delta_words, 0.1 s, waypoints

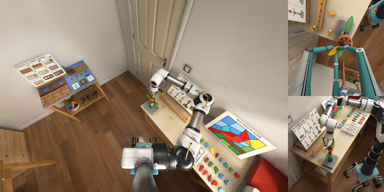R 88 868 513, -1 99 15, -89 6 -46, 15, tips 0 -16 199, 8 5 196, -15 10 199. Base. Camera 1156, 0 87 49, 100 0 0

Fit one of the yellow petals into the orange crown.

R right 0 tipaway 0 close 14t500506498i501500501m507490497 B500500500
